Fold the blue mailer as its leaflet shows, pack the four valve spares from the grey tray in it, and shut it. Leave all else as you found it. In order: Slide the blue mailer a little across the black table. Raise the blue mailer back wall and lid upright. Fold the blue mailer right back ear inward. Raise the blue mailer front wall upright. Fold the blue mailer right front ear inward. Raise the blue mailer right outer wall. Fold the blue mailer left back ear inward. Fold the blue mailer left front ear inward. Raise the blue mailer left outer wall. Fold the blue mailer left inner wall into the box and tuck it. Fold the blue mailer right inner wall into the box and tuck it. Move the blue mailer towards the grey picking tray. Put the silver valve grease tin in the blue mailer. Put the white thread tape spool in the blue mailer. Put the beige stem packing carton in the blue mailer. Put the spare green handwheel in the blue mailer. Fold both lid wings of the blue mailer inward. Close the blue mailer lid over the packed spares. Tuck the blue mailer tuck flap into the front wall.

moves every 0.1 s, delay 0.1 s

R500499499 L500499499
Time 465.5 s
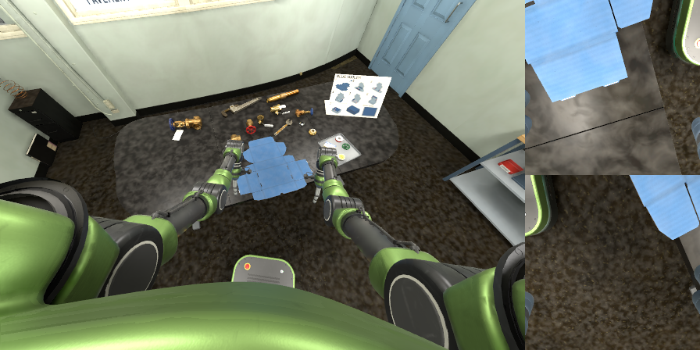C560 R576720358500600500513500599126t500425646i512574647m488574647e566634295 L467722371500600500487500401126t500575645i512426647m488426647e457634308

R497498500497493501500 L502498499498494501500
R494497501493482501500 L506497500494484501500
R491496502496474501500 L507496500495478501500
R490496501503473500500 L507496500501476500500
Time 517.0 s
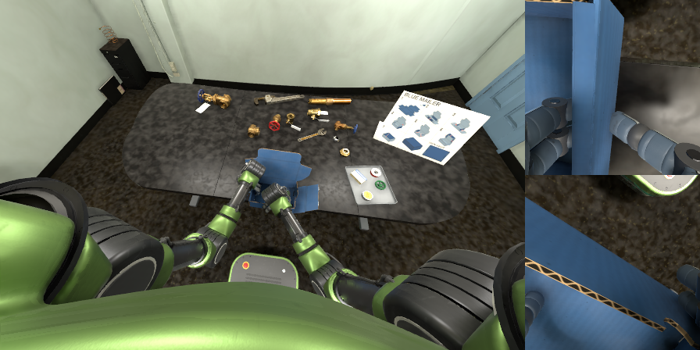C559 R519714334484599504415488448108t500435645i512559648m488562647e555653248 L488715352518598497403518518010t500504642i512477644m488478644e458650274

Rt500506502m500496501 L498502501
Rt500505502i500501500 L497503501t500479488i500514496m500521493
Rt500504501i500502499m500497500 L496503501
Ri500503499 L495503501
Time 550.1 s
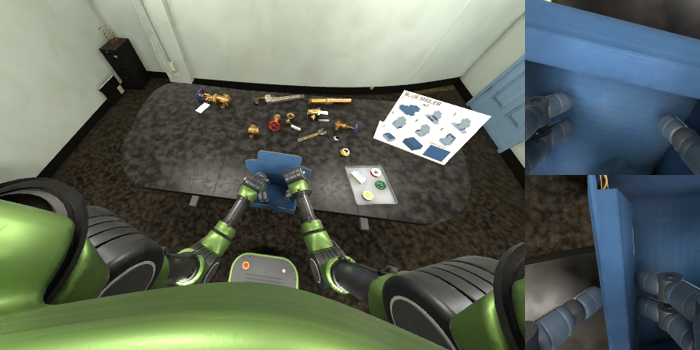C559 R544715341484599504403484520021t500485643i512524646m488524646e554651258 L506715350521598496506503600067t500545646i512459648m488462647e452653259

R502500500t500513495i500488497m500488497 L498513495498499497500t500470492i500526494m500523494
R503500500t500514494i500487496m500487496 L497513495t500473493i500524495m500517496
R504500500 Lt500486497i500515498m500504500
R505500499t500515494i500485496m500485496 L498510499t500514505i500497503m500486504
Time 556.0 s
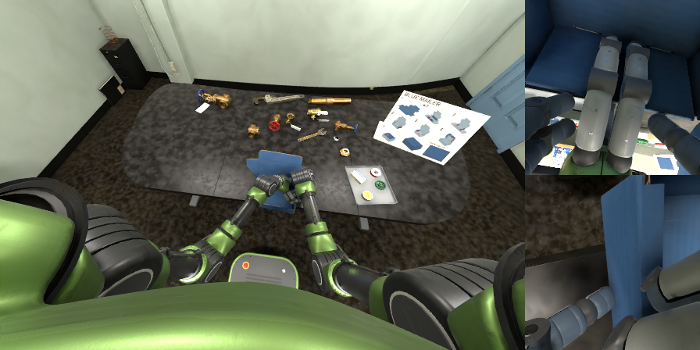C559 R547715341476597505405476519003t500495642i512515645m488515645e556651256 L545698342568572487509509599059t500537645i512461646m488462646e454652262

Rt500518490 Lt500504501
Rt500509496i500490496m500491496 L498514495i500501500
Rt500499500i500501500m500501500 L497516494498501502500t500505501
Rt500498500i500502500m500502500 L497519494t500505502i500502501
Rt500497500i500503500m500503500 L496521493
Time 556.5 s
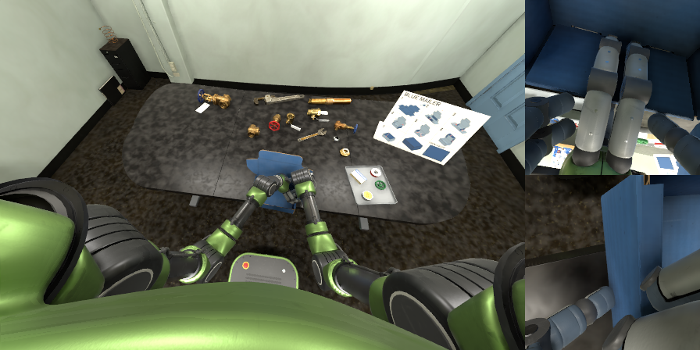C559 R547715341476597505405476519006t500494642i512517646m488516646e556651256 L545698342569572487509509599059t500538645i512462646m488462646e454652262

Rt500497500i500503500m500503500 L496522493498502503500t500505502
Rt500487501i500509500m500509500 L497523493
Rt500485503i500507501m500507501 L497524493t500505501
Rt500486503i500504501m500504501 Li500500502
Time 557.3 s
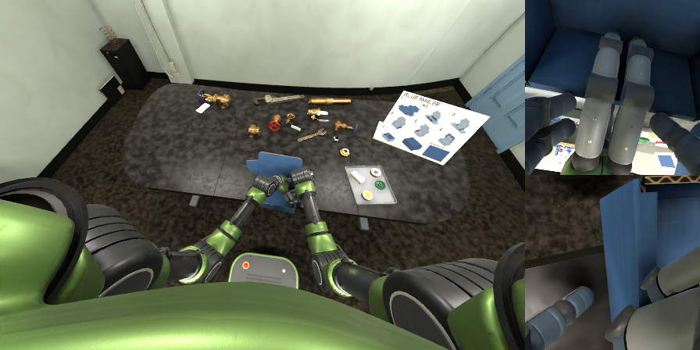C559 R547715341476597505405476519032t500475645i512524647m488524647e556651257 L544698342569571487510509599060t500540646i512463646m488462646e455652263

Rt500499500
R501497501 Li500499503
Lt500503501i500499503
L498525494i500499503
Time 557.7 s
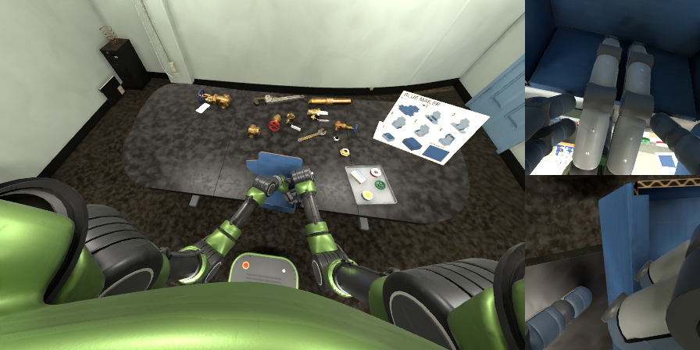C559 R547713341476597505405476519034t500474646i512525647m488525647e556652257 L544698342569571486510509599060t500540646i512463646m488462646e455652263

hold
hold
Li500499502
Lt500503500
Li500498502
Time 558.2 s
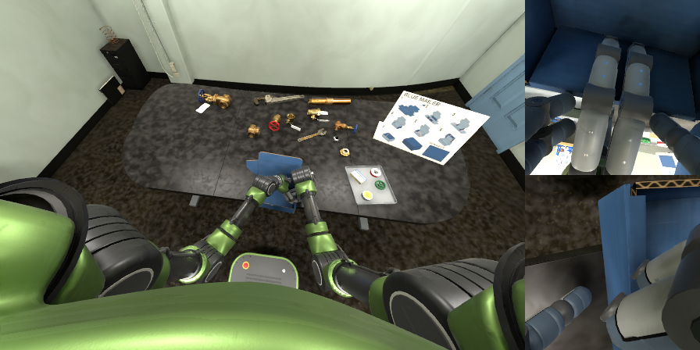C559 R547713341476597505405476519034t500474646i512525647m488525647e556652257 L545698342569571486510509599060t500539646i512462646m488462646e455652263

R502501502
R502502503
hold
hold
Lt500503501i500498503
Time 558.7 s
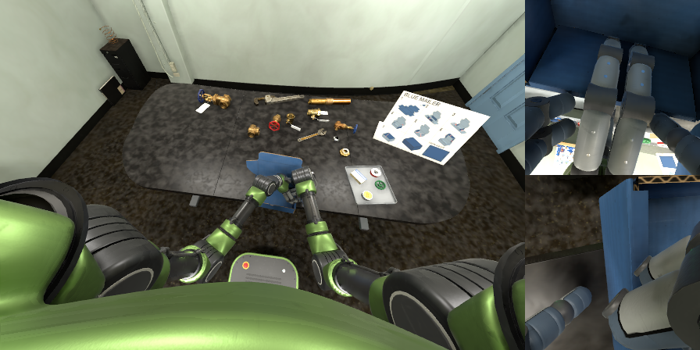C559 R547713342476597505405476519034t500474646i512525647m488525647e556651257 L545698342569571486511510599060t500539645i512462646m488462646e455652263

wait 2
L498511496
L497497498
L490486501498497504500t500502501
L479478503496492504500
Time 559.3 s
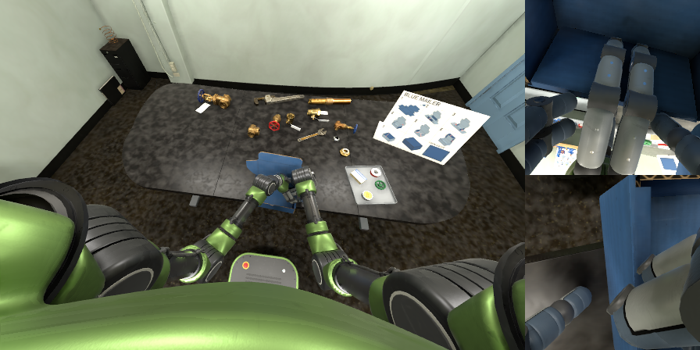C559 R547713341476597505405476519034t500474646i512525647m488525647e556651256 L544698341567572485511511599061t500541646i512463648m488462646e454652262

L463475504492481506500t500499500i500500499
L448482502487470510500t500498499i500501498
R499499498 L439489502484461512500
R499499498 L435494503482456514500
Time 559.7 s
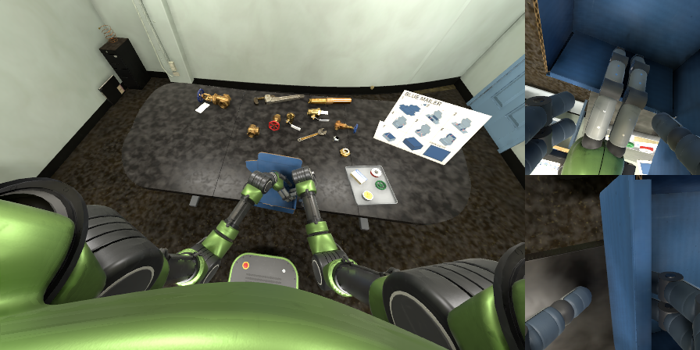C559 R547713341476597505405476519034t500474646i512525647m488525647e556651256 L532692342564576491489521597061t500540646i512462648m488462646e451653257

R498498495503500499500 L432496504481454515500t500499500i500500499
R496496490505501499500 L430498504481454515500
R495494486507501498500 L427499503481454515500
R494493484508501498500 L428502502481455515500
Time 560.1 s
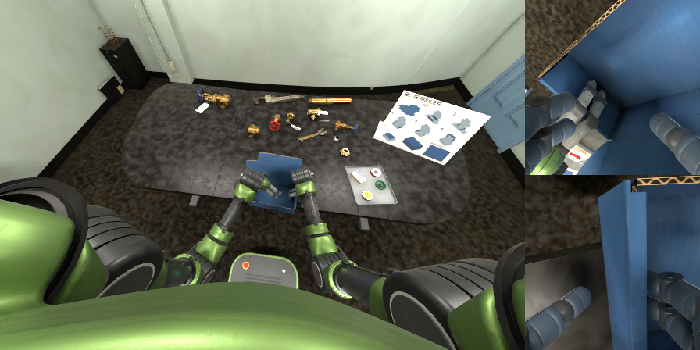C559 R546712339477597508405476519034t500474646i512525647m488525647e556652251 L510691344553585504441533574060t500539645i512462647m488462646e449653254

R494492484508501498500 L437509502482457514500
R495492485508501499500 L450517502483461513500
R496494489506500499500 L468516501488473510500
hold
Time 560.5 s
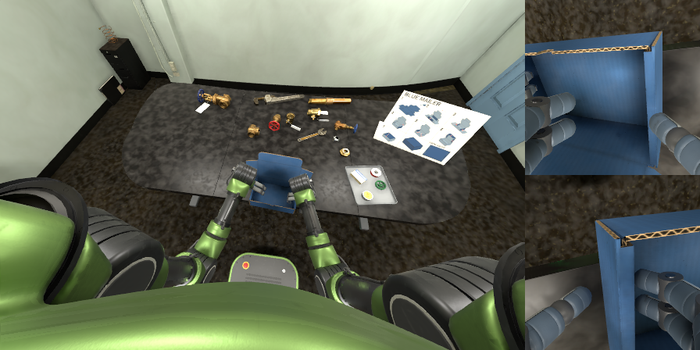C559 R545710335479596517405476518034t500474646i512525647m488525647e558653243 L491694345538592507412533533060t500539646i512462646m488462646e451653258

R499499497
hold
hold
hold
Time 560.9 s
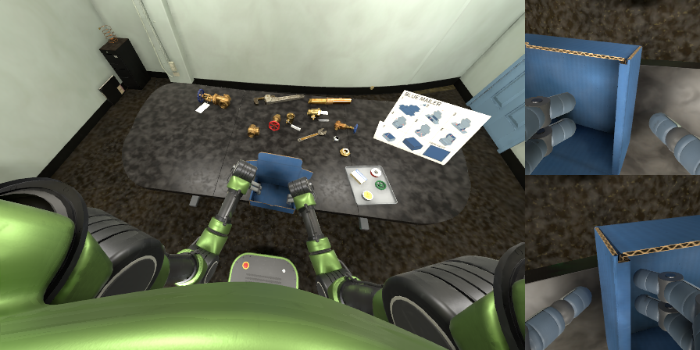C559 R544709334479596519404476517034t500474646i512525647m488525647e558653242 L488696345534594507408531524060t500539646i512462646m488462646e451653259

L500500500
hold
R500499498
R499499497
hold
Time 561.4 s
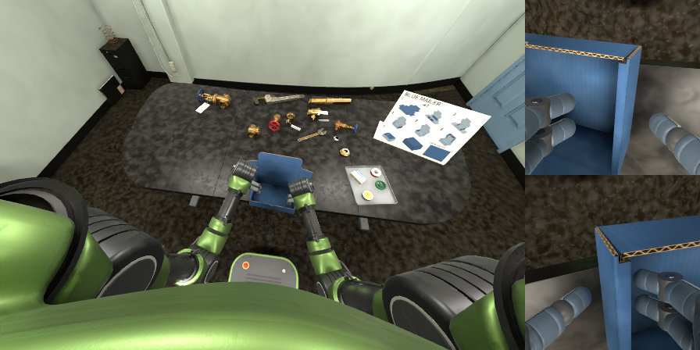C559 R544709334479596519404476517034t500474646i512525647m488525647e558653242 L488696345533594506408531524060t500539646i512462646m488462646e451653259

hold
hold
hold
Rt500505500i500494500m500495500 L500513499500499502500t500495500i500505500m500505500
L500526499501499504500
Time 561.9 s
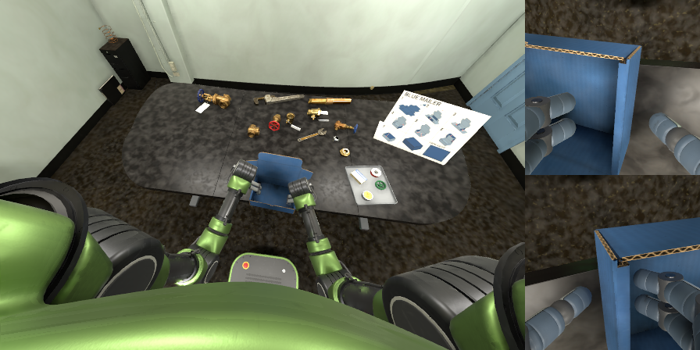C559 R544709333479596519404476517034t500474646i512525647m488525647e558653242 L488696345533594507408531524060t500539646i512462646m488463646e451653259

Rt500505500m500495500 L501536498501499505500t500495500i500505500
Rt500505500i500494500m500495500 L501538499502499505500t500495500i500505500m500505500
Rt500505500i500494500m500495500 L501528499501500504500t500495500i500505500m500505500
Rt500505500i500494500m500495500 Lt500495500i500505500m500505500
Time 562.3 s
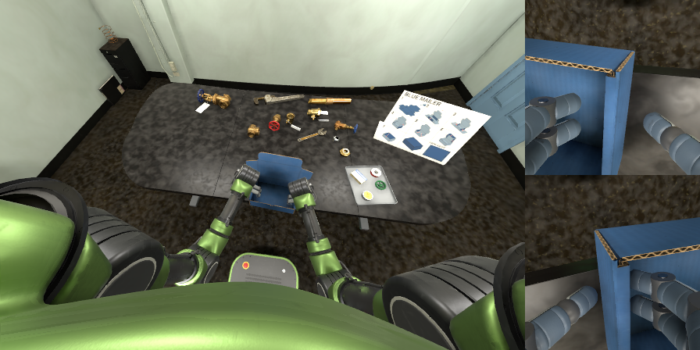C559 R544709333479596519404476517021t500480646i512518647m488519647e558653242 L488707345528596508406526523048t500533646i512468647m488468646e451653259

Rt500505500i500494500m500495500 Lt500495500i500505500m500505500
Rt500505500i500494500m500495500 Lt500495500i500505500m500505500
Rt500505500i500494500m500495500 L500500499t500495500i500505500m500505500
Rt500505500i500494500m500495500 Lt500495500i500505500m500505500
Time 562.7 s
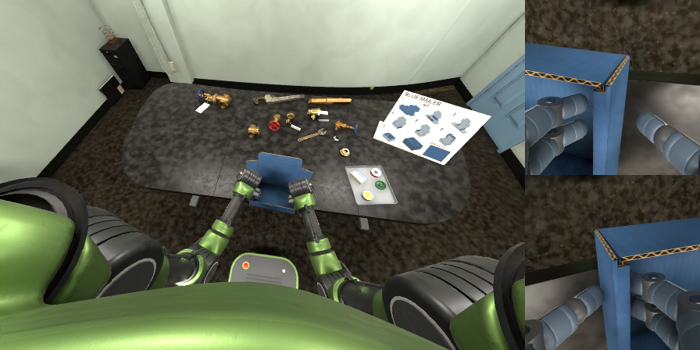C559 R544709333479596519404476517010t500486646i512512647m488514647e558653242 L488709345527596508406524524036t500527646i512473647m488474646e451653259

Rt500500499i500499499m500495500 Lt500495500i500505500m500505500
Rt500502499i500497498m500499499 Lt500495500i500505500m500505500
Rt500513494i500488495m500491496 Lt500495500i500505500m500505500
Rt500524488i500481491m500484492 Lt500495500i500505500m500505500
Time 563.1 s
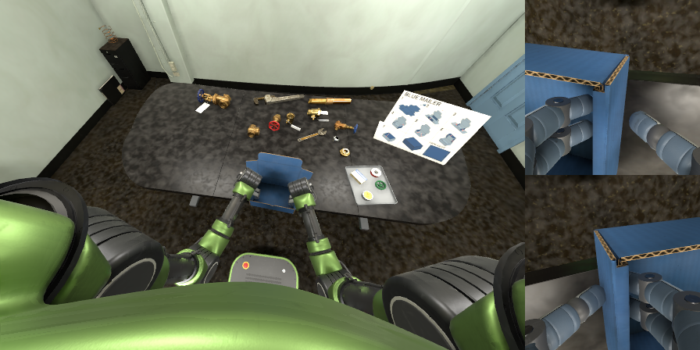C559 R544709333479596519404476517008t500486646i512511647m488511647e558653242 L488709345527596508406524524026t500522646i512478647m488479646e451653259

Rt500530482i500475488m500478489 Lt500495500i500505500m500505500
Rt500528483m500478489 Lt500495500i500505500m500505500
Rt500527484i500475487 Lt500495500i500505500m500505500
Lt500495500i500505500m500505500
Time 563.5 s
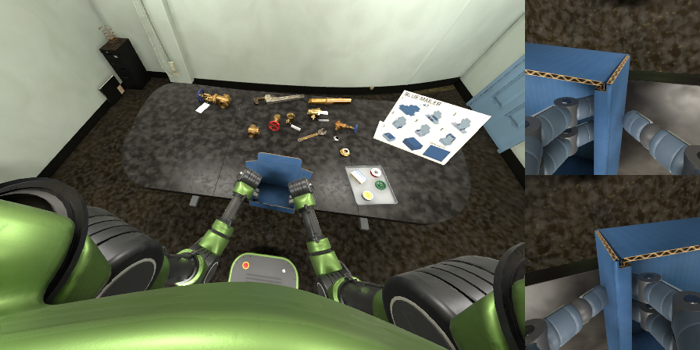C559 R544709333479596519404476517003t500490644i512510647m488510646e558653242 L488709345527596508406524524014t500515646i512484647m488485647e451653259

Lt500495500i500505500m500505500
R500498499 L500498499t500499500i500505500m500505500
R500490499 L500490499t500494498i500504499m500504499
R500482499 L500482499t500483491i500512494m500512494
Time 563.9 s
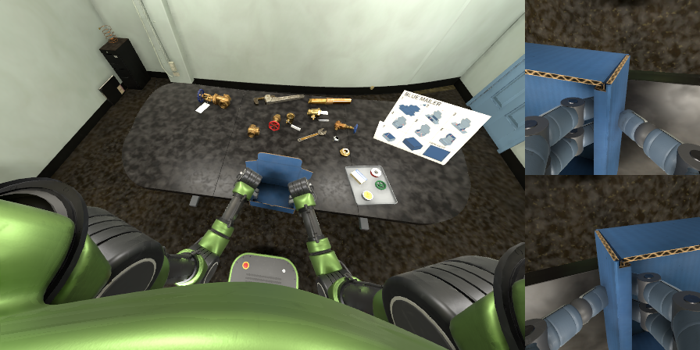C559 R544709333479596519404476517003t500490644i512510647m488510646e558653242 L488709345527596508406524524008t500513646i512488647m488488647e451653259

R500482499 L499483499t500473484i500519490m500520490
Lt500471482i500522488m500522488
L500495499t500473484
hold
